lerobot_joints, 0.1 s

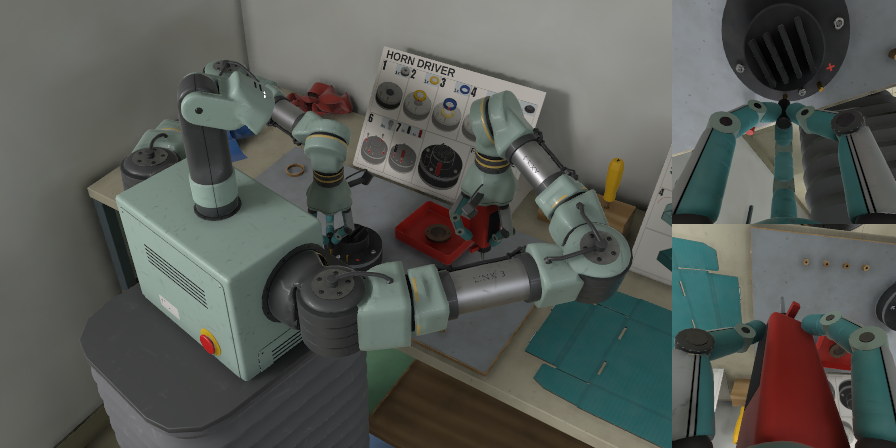R joints 91 39 -72 112 -132 134 130, 449 -175 1053, 0 2 -100, 26 96 2, 39, tips 0 -26 144, 27 11 145, -24 12 145. L joints 85 37 -94 130 -131 108 -15, 366 144 909, -1 3 -100, 28 -96 -4, 7, tips 0 11 145, 10 -6 146, -10 -6 146. Torso joints 369. Base. Camera -456 -784 1986, 51 57 -64, 71 -70 -5
{"right_j1.pos": 91.1, "right_j2.pos": 39.4, "right_j3.pos": -72.2, "right_j4.pos": 111.9, "right_j5.pos": -131.5, "right_j6.pos": 133.7, "right_j7.pos": 129.6, "right_grip.pos": 27, "right_thumb_x.pos": 0.0, "right_thumb_y.pos": -26.1, "right_thumb_z.pos": 144.0, "right_index_x.pos": 27.2, "right_index_y.pos": 11.2, "right_index_z.pos": 145.4, "right_middle_x.pos": -24.2, "right_middle_y.pos": 12.3, "right_middle_z.pos": 145.0, "left_j1.pos": 85.5, "left_j2.pos": 37.3, "left_j3.pos": -94.4, "left_j4.pos": 129.7, "left_j5.pos": -131.1, "left_j6.pos": 107.8, "left_j7.pos": -15.4, "left_grip.pos": 5, "left_thumb_x.pos": 0.0, "left_thumb_y.pos": 11.1, "left_thumb_z.pos": 145.3, "left_index_x.pos": 9.7, "left_index_y.pos": -5.8, "left_index_z.pos": 145.8, "left_middle_x.pos": -9.7, "left_middle_y.pos": -5.9, "left_middle_z.pos": 146.0, "t1.pos": 368.7, "forward.pos": 0.0, "left.pos": 0.0, "turn_left.pos": 0.0}

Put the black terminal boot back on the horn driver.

{"right_j1.pos": 91.2, "right_j2.pos": 39.4, "right_j3.pos": -72.2, "right_j4.pos": 111.9, "right_j5.pos": -131.5, "right_j6.pos": 133.7, "right_j7.pos": 129.6, "right_grip.pos": 17, "right_thumb_x.pos": 0.0, "right_thumb_y.pos": -3.4, "right_thumb_z.pos": 133.0, "right_index_x.pos": -7.7, "right_index_y.pos": -6.0, "right_index_z.pos": 124.4, "right_middle_x.pos": 10.2, "right_middle_y.pos": -2.6, "right_middle_z.pos": 123.4, "left_j1.pos": 84.6, "left_j2.pos": 37.3, "left_j3.pos": -95.0, "left_j4.pos": 129.4, "left_j5.pos": -132.1, "left_j6.pos": 107.1, "left_j7.pos": -15.2, "left_grip.pos": 21, "left_thumb_x.pos": 0.0, "left_thumb_y.pos": -14.8, "left_thumb_z.pos": 128.2, "left_index_x.pos": -24.1, "left_index_y.pos": 12.5, "left_index_z.pos": 115.8, "left_middle_x.pos": 23.5, "left_middle_y.pos": 13.7, "left_middle_z.pos": 114.9, "t1.pos": 368.7, "forward.pos": 0.0, "left.pos": 0.0, "turn_left.pos": 0.0}
